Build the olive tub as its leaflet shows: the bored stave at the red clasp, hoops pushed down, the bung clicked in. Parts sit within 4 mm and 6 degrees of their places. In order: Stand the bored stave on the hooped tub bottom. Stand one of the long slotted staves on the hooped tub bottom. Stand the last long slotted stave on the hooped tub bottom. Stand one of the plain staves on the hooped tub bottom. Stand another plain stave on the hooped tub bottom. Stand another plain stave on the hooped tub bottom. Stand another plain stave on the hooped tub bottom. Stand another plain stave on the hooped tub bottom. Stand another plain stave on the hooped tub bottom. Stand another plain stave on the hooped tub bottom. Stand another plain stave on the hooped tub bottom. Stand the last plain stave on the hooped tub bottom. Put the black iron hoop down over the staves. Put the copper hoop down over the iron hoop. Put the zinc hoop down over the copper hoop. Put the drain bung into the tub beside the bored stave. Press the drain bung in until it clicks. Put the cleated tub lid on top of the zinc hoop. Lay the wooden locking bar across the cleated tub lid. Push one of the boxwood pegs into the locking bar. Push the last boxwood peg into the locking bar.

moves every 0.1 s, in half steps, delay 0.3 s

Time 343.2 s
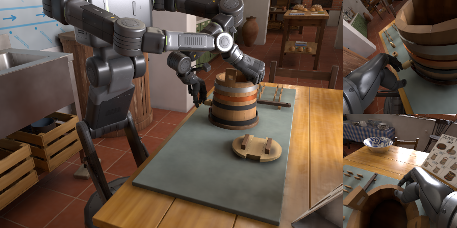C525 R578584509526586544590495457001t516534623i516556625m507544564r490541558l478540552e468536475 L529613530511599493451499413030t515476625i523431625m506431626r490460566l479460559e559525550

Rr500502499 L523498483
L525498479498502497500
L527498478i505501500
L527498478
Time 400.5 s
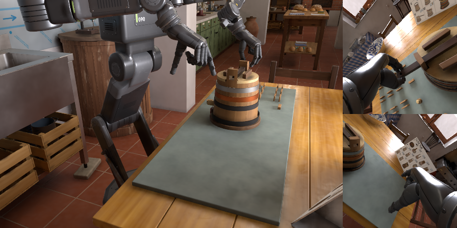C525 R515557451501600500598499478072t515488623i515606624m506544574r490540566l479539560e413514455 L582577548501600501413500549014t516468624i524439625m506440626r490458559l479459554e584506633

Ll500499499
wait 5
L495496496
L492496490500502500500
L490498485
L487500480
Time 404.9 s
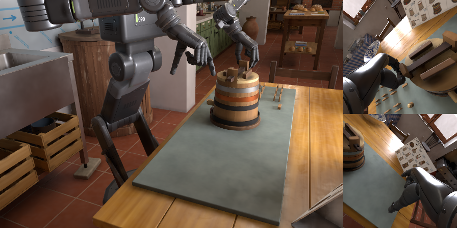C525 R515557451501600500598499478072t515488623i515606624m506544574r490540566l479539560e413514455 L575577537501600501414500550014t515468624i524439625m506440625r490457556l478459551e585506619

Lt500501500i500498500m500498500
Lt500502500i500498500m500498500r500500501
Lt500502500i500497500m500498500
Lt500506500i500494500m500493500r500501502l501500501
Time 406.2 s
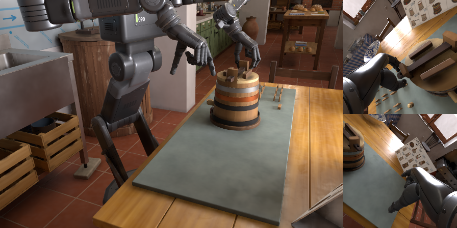C525 R515557451501600500598499478072t515488623i515606624m506544574r490540566l479539560e413514455 L575577537501600501414500550032t515476624i524430625m507430626r490459563l479461558e585506619

L506464515e498476522
L513450527r500501501e495474537
L518448540500504500500r500501501
L519458547501516502500
L513478548501530502500
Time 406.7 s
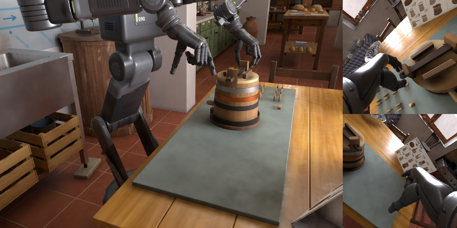C525 R515557451501600500598499478072t515488623i515606624m506544574r490540566l479539560e413514455 L576573538501600501414500550032t515476624i524430625m507430626r490459565l478461560e585503621

L506496540500536500500
L501508534500538500500
L497516527501538502500
L496522525501538502500
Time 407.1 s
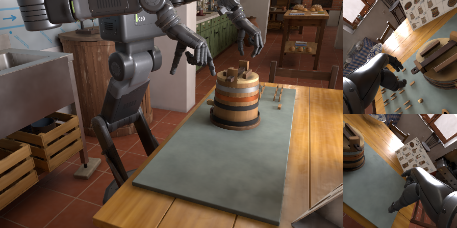C525 R515557451501600500598499478072t515488623i515606624m506544574r490540566l479539560e413514455 L579565545500600501418500557032t515476624i524430625m507430626r490460566l479461560e583501635

L495526524498536501500
L492528523498536501500
L490528524501536502500
L491530521501536502500
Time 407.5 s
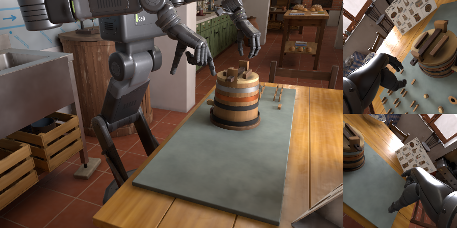C525 R515557451501600500598499478072t515488623i515606624m506544574r490540566l479539560e413514455 L579568552500600501436499577032t515476624i524430625m507430626r490460566l479461560e579504648

L489532522500538500500
L488534520500538500500
L488534520500538500500
L488536520498538501500
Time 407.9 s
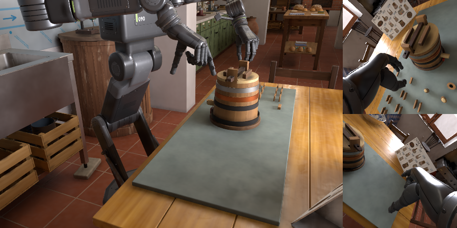C525 R515557451501600500598499478072t515488623i515606624m506544574r490540566l479539560e413514455 L578575557500600502461498592032t515476624i524430625m507430626r490460566l479461560e576507655

L488538520498536501500e496500505
L487538518500536500500
L487540518499538498500
L486546519500538500500e499518498
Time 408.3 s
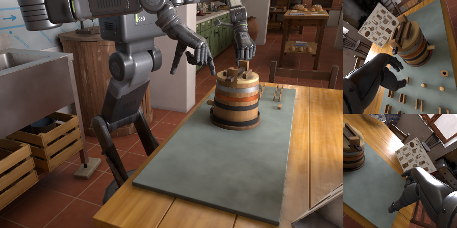C525 R515557451501600500598499478072t515488623i515606624m506544574r490540566l479539560e413514455 L576581560500600502484498599032t515476624i524430625m507430626r490460566l479461560e574509658

L487548518497536499500e501522497
L486552519497536499500
L487560518497536499500
L488568516500532500500
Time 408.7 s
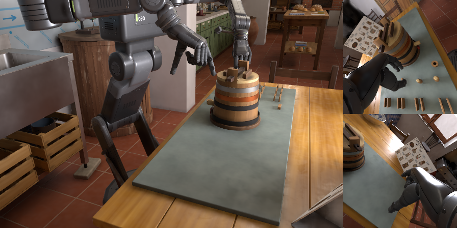C525 R515557451501600500598499478072t515488623i515606624m506544574r490540566l479539560e413514455 L573591565500600501514499599032t515476624i524430625m507430626r490460566l479461560e575510658

L493562508500520500500
L497546502
L498524501
hold
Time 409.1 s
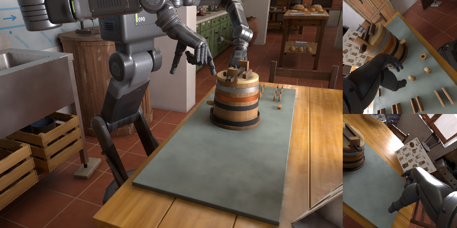C525 R515557451501600500598499478072t515488623i515606624m506544574r490540566l479539560e413514455 L571602568500600500535500594032t515476624i524430625m507430626r490460566l479461560e576515655

L499498503
hold
hold
hold
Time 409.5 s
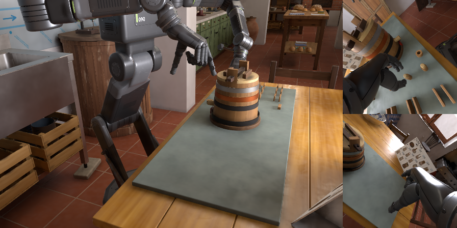C525 R516557451501600500598499478072t515488623i515606624m506544574r490540566l479539560e413514455 L571611568500600500540500591032t515476624i524430625m507430626r490460566l479461560e577518652

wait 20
L498510501500502500500t500498500i500502500m500503500
L498524501t500492500i500508500m500508500
L498532501t500488500i500512500m500512500
L499528498t500497500i500503500m499502500
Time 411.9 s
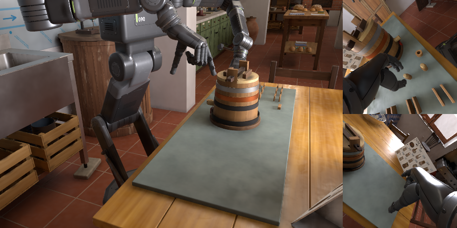C525 R515557451501600500598499478072t515488623i515606624m506544574r490540566l479539560e413514455 L571611568500600500540500592032t515476624i524430625m507430626r490460566l479461560e577518652

L499516498t500494498i499503499m499504498r500500499l500500499
L498504501t500497500i500504500m500503500r500499500l501500500
Lt500498500i500502500m500503500
Lt500496499i500503499m500503499r500500499l500500499
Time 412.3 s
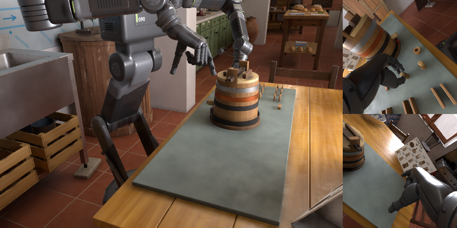C525 R515557451501600500598499478072t515488623i515606624m506544574r490540566l479539560e413514455 L571616568500600500541500591014t515468625i524439626m507439626r490460566l479461560e578521650

Lt500498500i500503500m500502500r500500501l500500501
Li500503500m500502500r500501500l499500500
Lt500494499i499504499m500503499r500500499l500500499
Lt501489497i499505498m500505498r500500497l501500497
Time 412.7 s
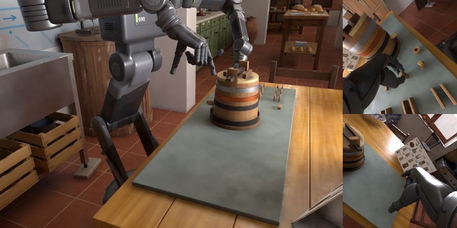C525 R515557451501600500598499478072t515488623i515606624m506544574r490540566l479539560e413514455 L570617568500600500541500591009t515465624i524441625m506442625r490460565l479461559e578521650

Lt501489496
Lt501489496i499506498m500505498r500500497l501499497
Lr500500497
Lt501490497l500500498
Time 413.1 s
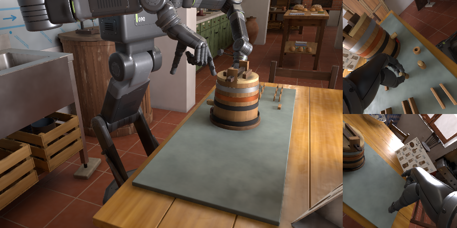C525 R515557451501600500598499478072t515488623i515606624m506544574r490540566l479539560e413514455 L570617568500600500541500591007t515464624i523442625m506443625r490460564l479461558e578521650

Lr500500497l500500498
hold
L498490501r500499497l500499498
L498474501e499482507
L498458501
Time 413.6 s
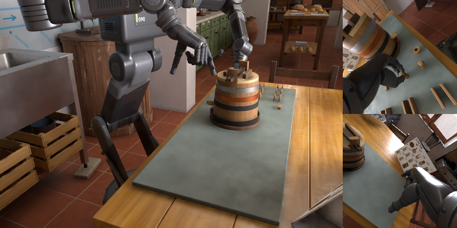C525 R515557451501600500598499478072t515488623i515606624m506544574r490540566l479539560e413514455 L571617568500600500541500591006t515463624i524442625m507444625r490460560l479460555e578521650

L500450500500496500500m499505498r499499498l500499498
L500444496499488503500
L504438491501478506500
L506434485500470509500r500498499
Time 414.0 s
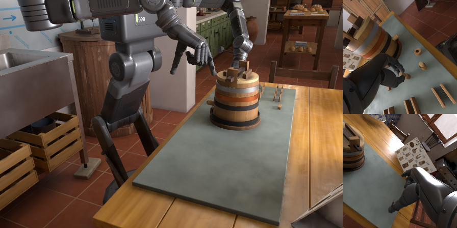C525 R516557451501600500598499478072t515488623i515606624m506544574r490540566l479539560e413514455 L571613568501600500541500591006t515463624i524442625m507444625r490459558l479459553e578519651

L509436483500464509500
L508442482500462509500
L508444482499460510500
L506448483498462508500
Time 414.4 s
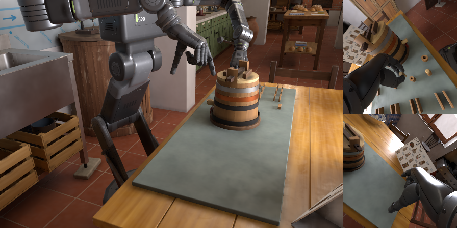C525 R515557451501600500598499478072t515488623i515606624m506544574r490540566l479539560e413514455 L571601567497600500528501596005t515463624i524442625m506445625r490458556l478458551e576514656

Re502500499 L509448483498460508500e496484509
L509450483499462510500
L508450482499460510500
L506454483500460509500
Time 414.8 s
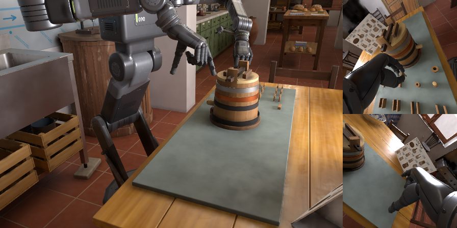C525 R515557451501600500598499478072t515488623i515606624m506544574r490540566l479539560e413514455 L573589563491600497500503600005t515463624i524442625m506445625r490457556l478458551e574512659

L506454483499460510500
L506456483499462510500
L506456483499462510500
L506454483498460508500
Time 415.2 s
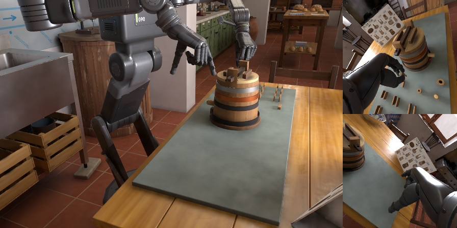C525 R515557451501600500598499478072t515488623i515606624m506544574r490540566l479539560e413514455 L575579559486599493472503596005t515463624i524442625m506445625r490457556l478458551e573509660

L505458484498460508500
L504460482499462510500
L504460482499462510500
R498498501 L504462482499460507500
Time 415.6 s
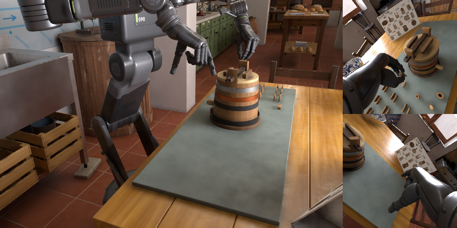C525 R515557451501600500598499478072t515488623i515606624m506544574r490540566l479539560e413514455 L576570555482597487447501585005t515463624i524442625m506445625r490457556l478458551e574508659

L502464483499460507500e513478470
L501468481498462508500
L501470481498462508500
L499476482498460508500
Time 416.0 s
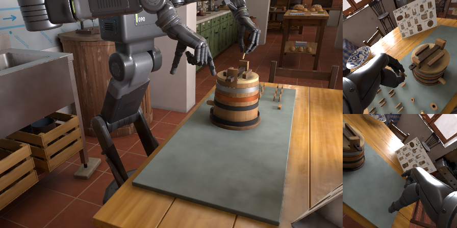C525 R515557451501600500598499478072t515488623i515606624m506544574r490540566l479539560e413514455 L577563551480596481428498569005t515463624i524442625m506445625r490457556l478458551e576506655

L498482480498460508500
L496494477498464508500
L495508475497468506500
L493520479498474505500
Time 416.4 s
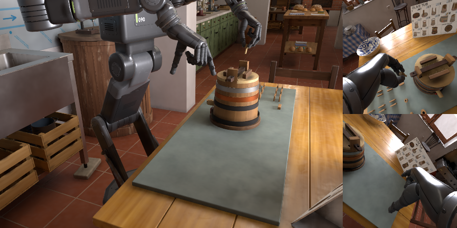C525 R515557451501600500598499478072t515488623i515606624m506544574r490540566l479539560e413515455 L578556547481594473410494543005t515463624i524442625m506445625r490457556l478458551e579502648

L493528483499486503500
L493532488i499507498e507506471
L493534492e505506481
L494524497
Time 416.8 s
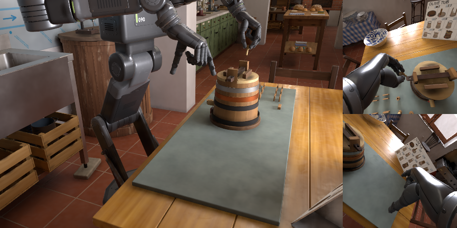C525 R515557451501600500598499478072t515488623i515606624m506544574r490540566l479539560e413515455 L578557542483593468403490523005t515463624i524442625m506445625r490457556l478458551e582501639

L496514500
hold
Lt501492498m500502499
hold
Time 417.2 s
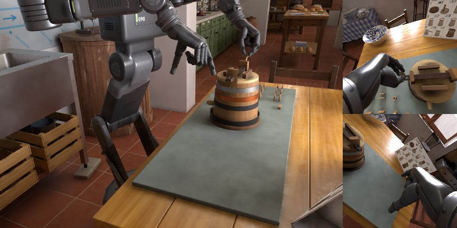C525 R515557451501600500598499478072t515488623i515606624m506544574r490540566l479539560e413514455 L577564539483593467402490519005t515463624i524442625m506445625r490457556l478458551e583502634

Lt501493498
Lt501494498i498506498
Li498505498m501501499
Lt500495499m501501500r500500501l500500501
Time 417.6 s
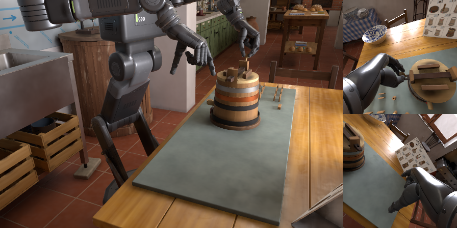C525 R515557451501600500598499478072t515488623i515606624m506544574r490540566l479539560e413514455 L576565539483593467402490519005t515463624i524442625m506445625r490457556l478458551e583503634

Lt500494498
Lt501491497i499507498m500502499
Lt501492497i499506498
Lt501493498l501500499
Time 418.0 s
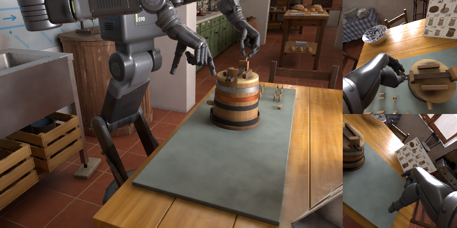C525 R515557451501600500598499478072t515488623i515606624m506544574r490540566l479539560e413514455 L576565539483593467402490519006t515464624i524442625m506445625r490457556l478458551e583502634

Lt501493498r500500499
Lt501490497i498507498m500503499
hold
hold
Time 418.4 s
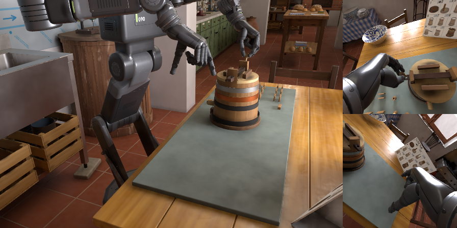C525 R515557451501600500598499478072t515488623i515606624m506544574r490540566l479539560e413514455 L576565539483593467402490519006t515464624i524442625m506444625r490457557l478458552e583502634

hold
Lt501492498
Lt501493498i499506498m500502499
hold
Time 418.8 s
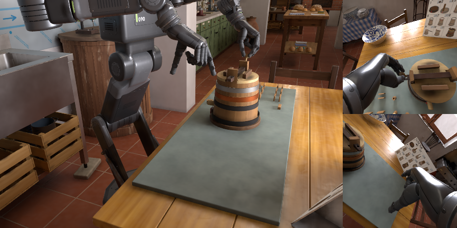C525 R515557451501600500598499478072t515488623i515606624m506544574r490540566l479539560e413514455 L576565539483593467402490519005t515464624i524442626m506444625r490457556l479458551e583502634

Lt501494498i499505498m500501499
Lt500495499m500501500r500500501l500500501
Lt500496499i499504498
Lt501493498i499505498r500501502l500501502
